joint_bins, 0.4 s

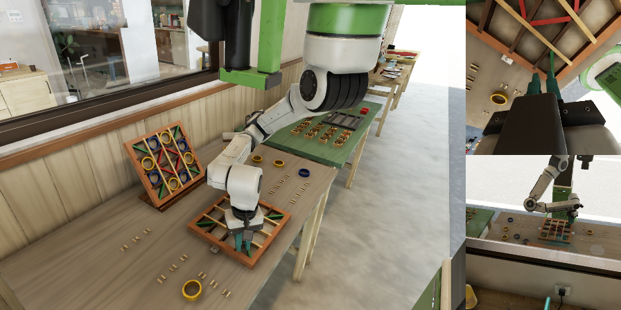R joints 37 56 -125 137 -137 95 -31, 441 147 58, 0 0 -100, -64 -76 0, 16. Torso joints 526. Base. Camera 175 571 650, 51 -70 -51, -80 -60 2

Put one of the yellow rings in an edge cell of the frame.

73 116 174 92 146 137 93 3 129 128 128 128
